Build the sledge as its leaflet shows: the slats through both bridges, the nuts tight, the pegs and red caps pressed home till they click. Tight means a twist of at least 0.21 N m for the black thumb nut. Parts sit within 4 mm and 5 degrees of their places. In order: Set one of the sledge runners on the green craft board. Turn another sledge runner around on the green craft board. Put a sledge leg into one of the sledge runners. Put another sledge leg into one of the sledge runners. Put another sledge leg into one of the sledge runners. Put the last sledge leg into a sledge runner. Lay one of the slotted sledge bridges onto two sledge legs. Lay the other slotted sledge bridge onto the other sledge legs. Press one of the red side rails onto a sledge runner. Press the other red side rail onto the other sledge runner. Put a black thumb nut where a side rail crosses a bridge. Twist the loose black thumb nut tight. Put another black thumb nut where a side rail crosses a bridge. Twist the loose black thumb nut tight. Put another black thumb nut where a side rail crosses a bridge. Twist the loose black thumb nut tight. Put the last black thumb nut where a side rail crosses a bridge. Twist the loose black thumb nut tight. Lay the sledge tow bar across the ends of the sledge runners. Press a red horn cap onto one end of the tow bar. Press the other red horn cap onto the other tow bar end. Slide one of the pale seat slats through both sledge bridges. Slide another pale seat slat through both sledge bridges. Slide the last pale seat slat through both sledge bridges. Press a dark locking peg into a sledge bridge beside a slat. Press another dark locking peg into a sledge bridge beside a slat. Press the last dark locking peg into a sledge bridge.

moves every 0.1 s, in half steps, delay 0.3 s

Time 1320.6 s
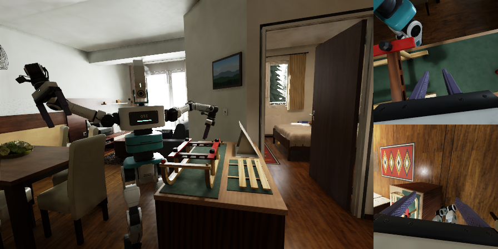C508 R349517453540591488414542528128e296492521 L538585622470595510535501594045e504513668

L547532591503508499500e501516503
L547532589501508498500
L547534591501508498500
L547534591501508498500
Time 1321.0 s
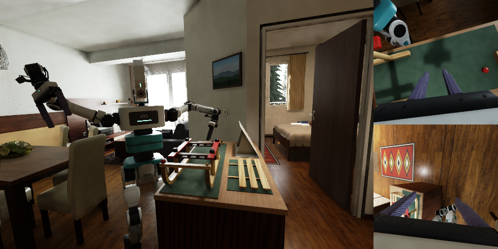C508 R348517453540591488414542529128e296492521 L547592639471595512539501592045e503514669

L547532589501506498500
L549532589503506499500e530528486
L549534589503508499500
L548534587501508498500
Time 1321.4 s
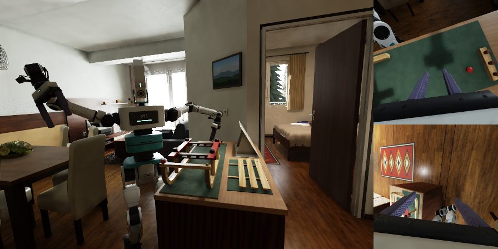C508 R349517453540591488414542528128e296492521 L557599660471595513544501590045e505516668

L545530582501508496500
L537524562
L525516540503504499500
L517508520
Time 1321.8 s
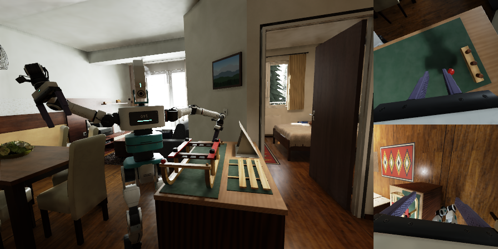C508 R349516453540591488414542528128e296492521 L567606680471595514548502588045e513523664

L510504509
hold
L502500501501500498500
hold
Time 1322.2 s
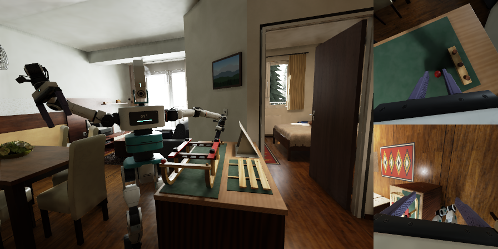C508 R349516453540591488414542528128e296492521 L572610690472595515550501586045e521528658

hold
hold
L504520499
L507540498
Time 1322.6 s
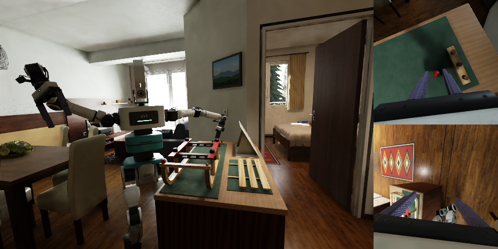C508 R349517453540591488414542528128e296492521 L572610690473595516551500586045e521528658

L505550497
L502546501
L500526500
L500508500
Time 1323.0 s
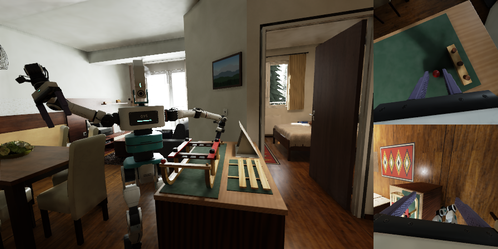C508 R348517453540591488414542528128e296492521 L573614690473595516550500586045e522531657

hold
L500500500501500498460
L500500500500500500460
L500500500500500500460
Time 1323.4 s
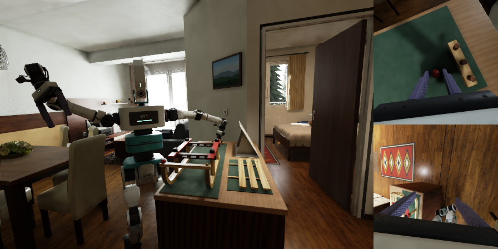C508 R349516453540591488414542528128e296492521 L573621690473595516550500586045e524535655

L503500499500500500468
hold
L500500500
hold
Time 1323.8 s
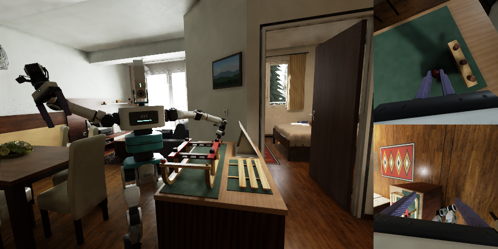C508 R349517453540591488414542528128e296492521 L573621690473595516551500586025e524534655

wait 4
L496478486500498500500
L491456468500496500500
L485448443500490500500e466460533
L480450418498486499500
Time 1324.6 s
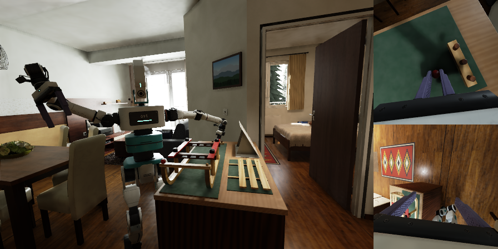C508 R349517453540591488414542528128e296492521 L573621690473595516550500586025e524534655

L479450407497484501500
L478452405499484504500
L477454402499484502500
L477454402497482501500e492486506
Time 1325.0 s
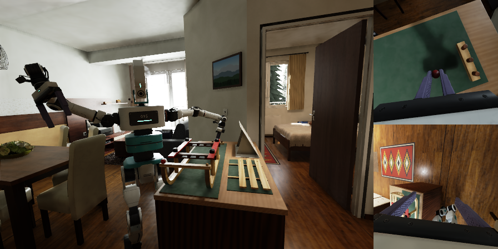C508 R349516453540591488414542529128e297492521 L570609676473595514544499590025e515523663

L479454403497482501500e495494503
L479456403497484501500e503496499
L479454403497484501500e508492494
L479454403497482501500e512472487
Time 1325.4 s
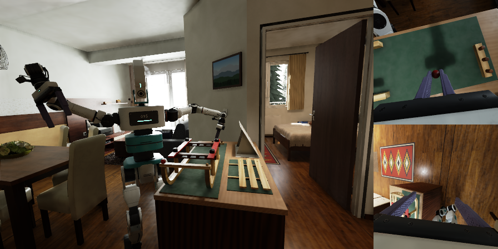C508 R349516453540591488414541528128e297492521 L566600657472595511534499594025e513519664

L478454405499484502500e516466482
L479454403499484502500e517468480
L479454403497484501500e519476479
L478454405497484501500e524490478
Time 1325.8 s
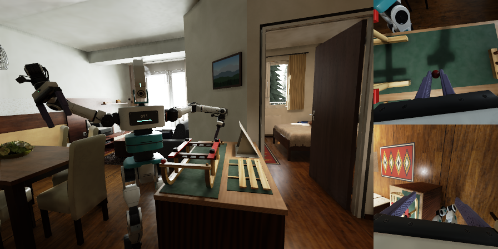C508 R349517453540591488414542528128e296492521 L561589636471595507522499598025e513515663

L479456403499484502500e526498477
L479460403499482502500e529486469
L479464401497482501500e532488466
L478468398497484501500
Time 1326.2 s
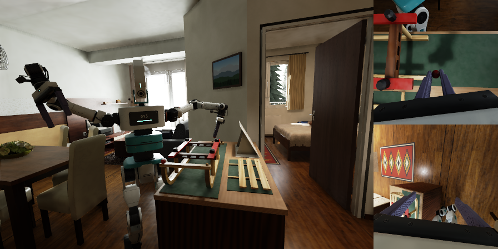C508 R349516453540591488414542528128e296492521 L556578612470595503508499600025e519510657

L476474398499484502500
L478482397500482500500
L479490395498482499500
L477498394497482501500
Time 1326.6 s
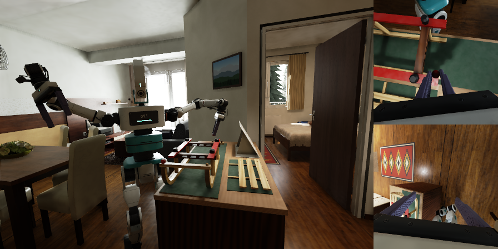C508 R349517453540591488414542528128e296492521 L551570590469595499496499600025e527510649

L477500394497482501500
L479500401500482500500
L487500441
L495500482498496499500
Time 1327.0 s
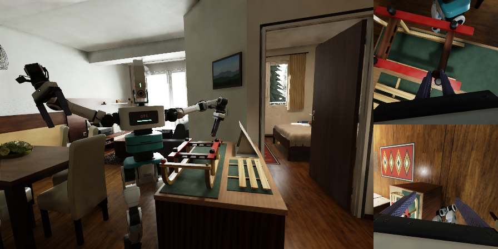C508 R349517453540591488414542528128e296492521 L546568569469595496484499599025e535515639

hold
hold
L492502453500494500500
L481502408500486500500
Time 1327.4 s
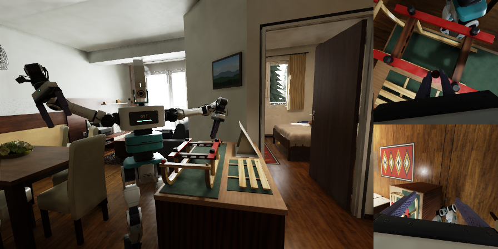C508 R349517452540591488414542529128e296492521 L543568555470595493476500597025e541523630

L478502392502482501500
L478498392500482500500e516544396
L477498394498482499500e508526402
L477500394498482499500e502512408
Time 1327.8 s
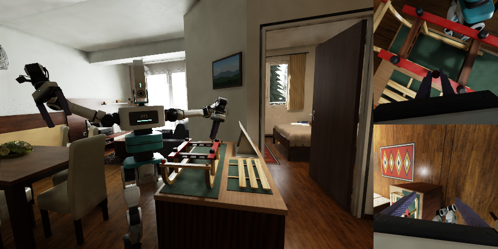C508 R349516453540591488414542528128e296492521 L541568546470595491470500596025e544529621

L477502394498482499500e497502411
L478500392498482499500e493490418
L479500395498482499500e487490416
L479502395498482499500e481494416
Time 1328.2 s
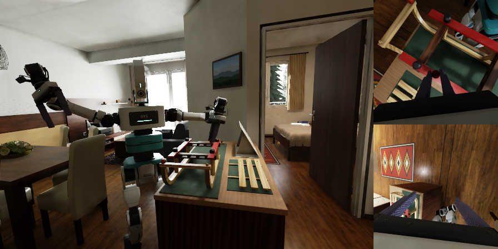C508 R349516453540591488414542529128e297492521 L536568522471595488458499591025e546536598

L479506395498482499500e475494414
L480508393499482497500e467496414
L479510395499482497500
L479512395496482499500
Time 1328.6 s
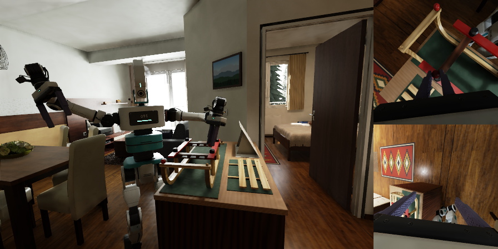C508 R349517453540591488414542528128e296492521 L531568499473595484446498584025e543534578

L481512395496482499500
L481510402498482499500
L485508424498486499500
L493506449498492499500
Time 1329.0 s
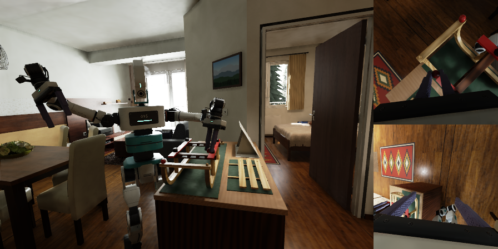C508 R349517453540591488414542529128e297492521 L526570475476595481435499576025e534532558

L500504473498496499500
L500502487
L499502496498498499500
hold
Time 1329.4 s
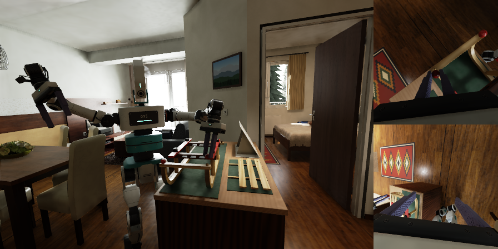C508 R348517453540591488414542529128e297492521 L522572459478595479428499569025e522528544

L502500501
hold
hold
hold
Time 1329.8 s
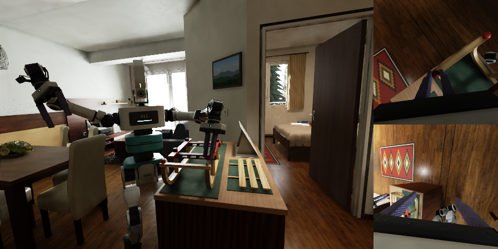C508 R349517453540591488414542528128e297492521 L522572457478595477427500568025e522528543

L496510499
L492518498501500498500
L494520498
L496518499
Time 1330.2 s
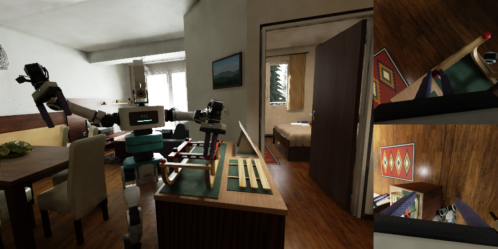C508 R349517453540591488414542529128e297492521 L522572457478595477427500568025e521527543

L500516500
L500514500
hold
hold
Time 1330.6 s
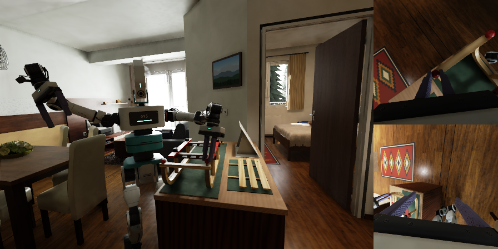C508 R349517453540591488414542529128e297492521 L521576457479595478427500568025e522530544

L501502503
hold
L501504503
L501508503
L501516503
L500520500
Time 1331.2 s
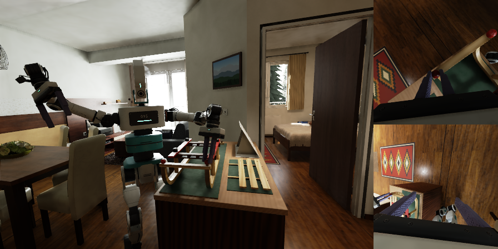C508 R348517453540591488414542529128e296492521 L521578456479595477427500568025e522531544

L499518502
hold
hold
hold
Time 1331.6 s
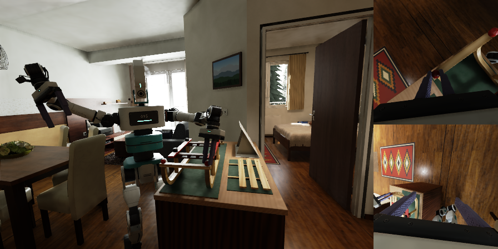C508 R348517453540591488414542528128e297492521 L521579456479595477427501568025e522532544

L501508503
L499502502
L499498502
L499494502
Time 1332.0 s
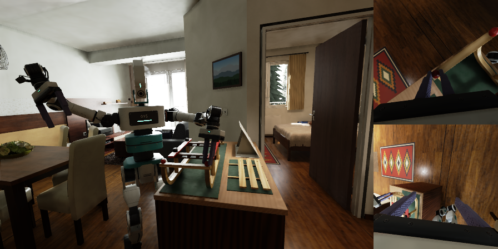C508 R348517453540591488414542528128e296492521 L521580456479595476427501568025e522532544

L499492502
hold
hold
L499498502
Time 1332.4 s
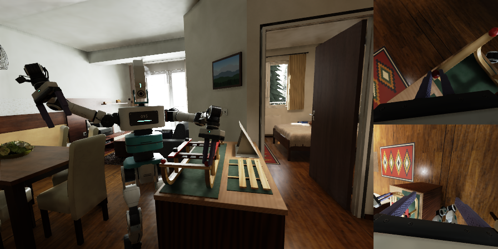C508 R349517453540591488414542529128e297492521 L521580456479595477427500568025e522532544

hold
hold
hold
L500500500500500500500
hold
hold
hold
L500500500500500500512
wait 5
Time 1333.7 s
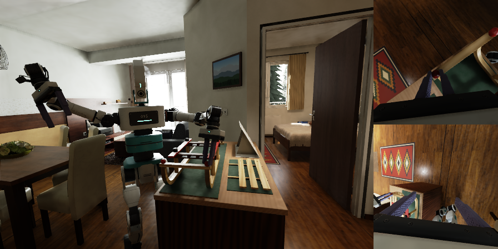C508 R349517453540591488414542528128e297492521 L521580456479595477427500568025e522532544

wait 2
L501472503
L504448506
L518452516503498499500
L533472529505494497504
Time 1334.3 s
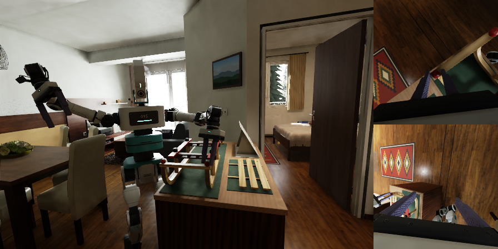C508 R349517453540591488414542529128e297492521 L521579456479595477427500568037e522531544

L554496547506490494500
L571512560509488492507
L577522569511486493500
L575528566510486495503
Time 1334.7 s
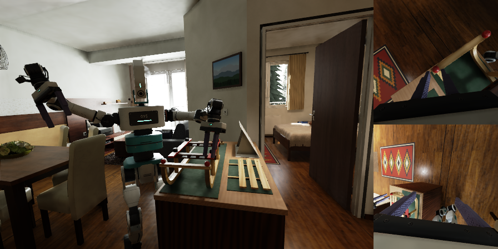C508 R348517453540591488414542529128e297492521 L526570461482596479425500566037e526527548

L572542563508488494500
L567552559508488494500
L563560558510488495500
L562562556510488495500
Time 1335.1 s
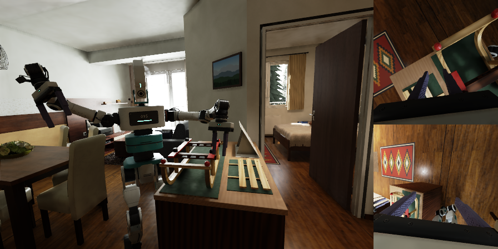C508 R349516453540591488414542528128e297492521 L541575474488598483419500559047e532529555

L563562554508488494500
L562562556508490494500
L562562556508490494500
L563562554508488496500
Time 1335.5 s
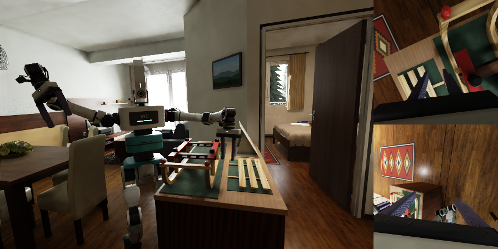C508 R349517453540591488414542529128e296492521 L557589488494599490413500550047e538536566

L561562553509488497500
L557558552509490497500
L544544539506492496500
L531530527504494495500
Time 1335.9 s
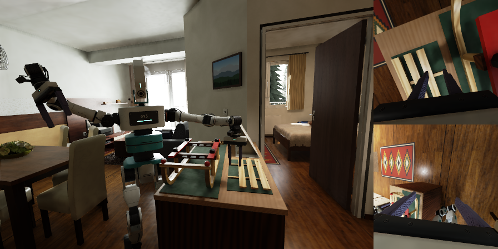C508 R349517453540591488414542528128e296492521 L570601499497600495410500543047e540539571

L517516514
hold
L500500500
hold
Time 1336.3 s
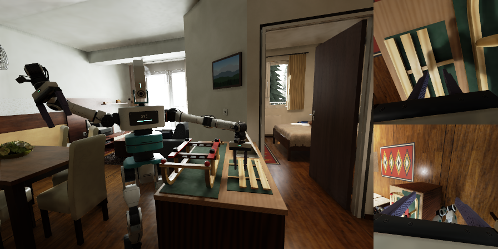C508 R349516453540591488414542528128e296492521 L579611508500600500407500538047e540541572

B500500501
B500500511
B500500527
L501500503 B500500537
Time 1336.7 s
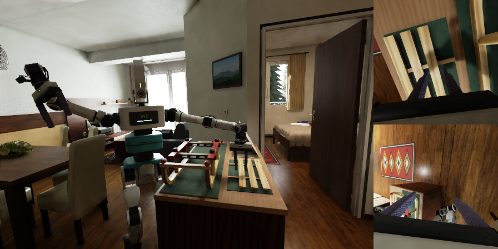C508 R349517453540591488414542528128e297492521 L580612508501600500407501537047e540542572

R504500499 B500500535
B500500522
R498500499
R496500501 L497500497
